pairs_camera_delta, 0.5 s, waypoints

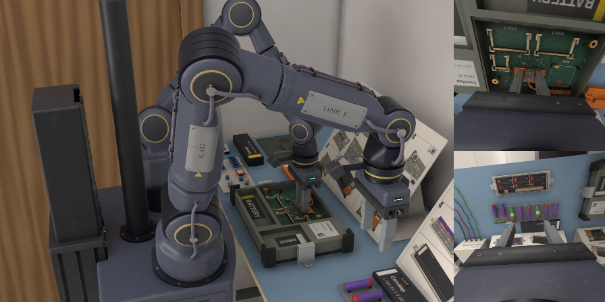R 270 150 1025, 3 89 45, -25 -43 87, 60. L 201 139 1502, 3 89 45, -25 -43 87, 25. Base. Camera 845, -3 -89 -45

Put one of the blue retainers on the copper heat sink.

R: position x=+0 y=+0 z=+0 | L: position x=-25 y=-60 z=-4 rotation rx=-0.1 ry=-4.7 rz=-2.4 grip=-3 | base forward=+0 left=+0 turn_left=+0.0
